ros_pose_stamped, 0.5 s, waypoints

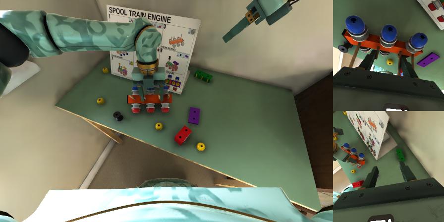R 593 -212 274, 35 36 -87, 71 -71 -1, 58. L 491 55 83, -23 0 -97, 1 -100 0, 66. Base. Camera 213 -1 447, 51 -1 -86, -1 -100 0
right_pose: {position: {x: 0.5926, y: -0.2121, z: 0.2740}, orientation: {x: -0.892, y: -0.369, z: -0.238, w: 0.103}}
right_gripper: {position: 0.0584}
left_pose: {position: {x: 0.4915, y: 0.0545, z: 0.0827}, orientation: {x: -0.993, y: -0.004, z: 0.115, w: 0.000}}
left_gripper: {position: 0.0656}
base: {forward: 0.0000, left: 0.0000, turn_left: 0.000}

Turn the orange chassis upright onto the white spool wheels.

right_pose: {position: {x: 0.5925, y: -0.2119, z: 0.2741}, orientation: {x: -0.892, y: -0.369, z: -0.239, w: 0.103}}
left_pose: {position: {x: 0.4880, y: 0.0513, z: 0.0666}, orientation: {x: -0.941, y: -0.189, z: 0.276, w: -0.055}}
left_gripper: {position: 0.0556}
base: {forward: 0.0001, left: 0.0000, turn_left: 0.000}
